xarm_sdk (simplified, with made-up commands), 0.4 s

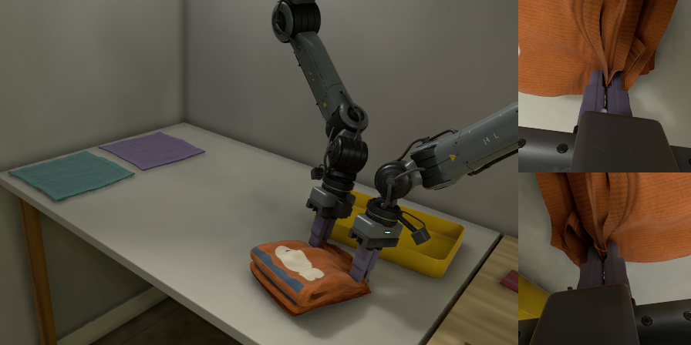R 99 -79 44, 26 -1 -97, 97 -3 26, 6. L 104 57 44, 26 -1 -97, -97 3 -26, 7. Base. Camera 757 597 612, -53 -74 -40, -83 56 6
right.set_servo_cartesian([98.6, -79.2, 43.9, 165.1, 0.0, 88.2])
right.set_gripper_position(59)
left.set_servo_cartesian([103.8, 57.2, 43.6, -165.0, -0.1, -91.9])
left.set_gripper_position(61)
base.move(0.0, 0.0, 0.0)

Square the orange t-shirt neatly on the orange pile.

right.set_servo_cartesian([101.0, -79.5, 46.4, 165.1, 0.0, 88.2])
right.set_gripper_position(62)
left.set_servo_cartesian([105.5, 57.4, 46.0, -165.0, -0.1, -91.9])
left.set_gripper_position(62)
